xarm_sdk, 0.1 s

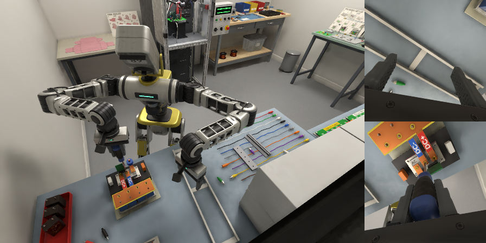R 415 -32 229, 0 0 -100, 33 -95 0, 29. L 450 260 168, 0 0 -100, -62 -79 0, 86. Base. Camera 795 281 807, -72 -10 -69, -15 99 0
right.set_servo_cartesian([415.2, -31.7, 229.3, 179.8, 0.0, 19.1])
right.set_gripper_position(224)
left.set_servo_cartesian([449.9, 260.3, 167.7, 179.8, -0.2, -38.1])
left.set_gripper_position(664)
base.move(0.0, 0.0, 0.0)

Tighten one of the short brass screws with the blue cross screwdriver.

right.set_servo_cartesian([415.2, -31.7, 227.4, 179.8, 0.0, 19.7])
right.set_gripper_position(3)
left.set_servo_cartesian([450.1, 260.3, 167.5, 179.8, -0.1, -38.1])
